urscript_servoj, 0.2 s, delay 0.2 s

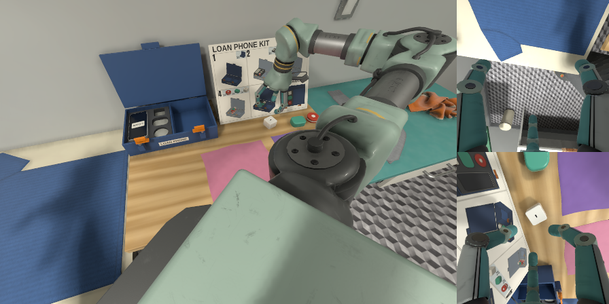R joints 75 109 -81 104 -116 95 51, 251 -630 109, 8 -3 -100, -11 99 -4, 60, tips 0 -38 146, 33 19 147, -33 19 147. L joints 125 48 -110 77 -114 128 -108, 518 364 324, 0 0 -100, 0 -100 0, 142, tips 0 82 147, 71 -41 147, -71 -41 147. Torso joints 382. Base. Head -56 52. Camera 65 -63 549, 34 -51 -79, -83 -56 0
servoj([1.3163, 1.8981, -1.4160, 1.8208, -2.0306, 1.6497, 0.8902]) # right
rq_move(148) # right
set_thumb([0.000, -0.038, 0.146]) # right
set_index([0.033, 0.019, 0.147]) # right
set_middle([-0.033, 0.019, 0.147]) # right
servoj([2.1887, 0.8295, -1.9161, 1.3490, -1.9948, 2.2279, -1.8778]) # left
rq_move(0) # left
set_thumb([0.000, 0.082, 0.147]) # left
set_index([0.071, -0.041, 0.147]) # left
set_middle([-0.071, -0.041, 0.147]) # left
set_torso([0.382])
set_base([0.000, 0.000, 0.0000])
set_head([-0.9761, 0.9129])

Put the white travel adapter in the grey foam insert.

servoj([1.3168, 1.9057, -1.5743, 1.7991, -1.9913, 1.4544, 0.9100]) # right
rq_move(147) # right
servoj([2.1882, 0.8296, -1.9161, 1.3481, -1.9949, 2.2275, -1.8786]) # left
set_base([0.000, 0.000, 0.0001])
set_head([-0.9749, 0.9129])
